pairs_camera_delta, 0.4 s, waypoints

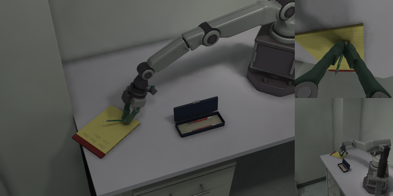R -75 74 1480, -32 76 56, 39 64 -66, 3. Camera 1125, -2 -71 -70

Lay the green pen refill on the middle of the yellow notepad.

position x=+0 y=+3 z=+3 grip=-1
